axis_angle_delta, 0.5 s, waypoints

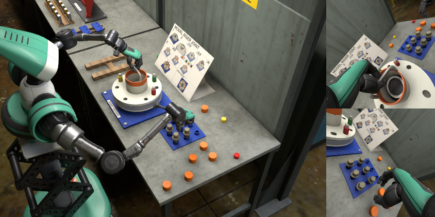R 591 -356 994, -1 -1 -100, 86 51 -1, 32, tips 15 23 125, 24 70 125, 7 70 125, -10 41 66, -22 40 59. L 551 72 1063, 0 0 -100, -93 37 0, 0, tips 19 -42 123, 16 -57 126, 4 -52 125, -12 -50 120, -27 -51 109. Base. Camera -23 -1310 2220, 34 63 -70, 88 -48 -1

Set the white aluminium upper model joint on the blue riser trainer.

right position: -0.2 0.0 0.1; rotation: 0.13 -0.99 0.03 0.1; gripper: 3.2; thumb: 0.0 0.0 0.0; index: 0.0 0.0 0.0; middle: 0.0 0.0 0.0; ring: 0.0 0.0 0.0; little: 0.0 0.0 0.0
left position: -0.2 -0.1 -0.4; rotation: -0.39 -0.92 0.03 0.3; thumb: 0.1 -2.7 -1.4; index: 0.4 1.9 -0.8; middle: 0.1 0.7 -0.4; ring: 0.1 0.3 -0.1; little: 0.0 -0.1 0.0
base: 0.0 0.0 0.0
